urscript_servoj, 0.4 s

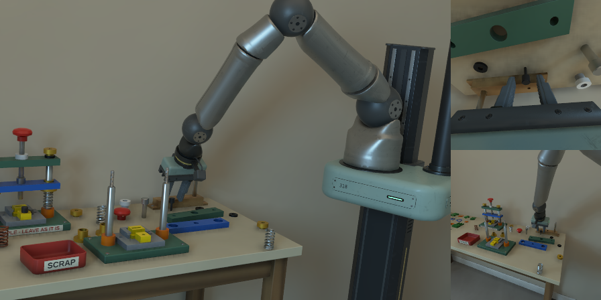R joints 17 52 -32 112 1 13 74, 350 -408 840, -15 -40 -90, 93 -36 0, 36. Torso joints 579. Base. Camera 1640 654 1304, -80 -56 -19, -59 80 9
servoj([0.2961, 0.9144, -0.5581, 1.9520, 0.0173, 0.2305, 1.2912])
rq_move(172)
set_torso([0.579])
set_base([0.000, 0.000, 0.0000])

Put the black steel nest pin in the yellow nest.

servoj([0.3030, 0.9159, -0.5508, 1.9512, 0.0176, 0.2260, 1.2874])
rq_move(255)
set_base([0.000, 0.000, -0.0001])
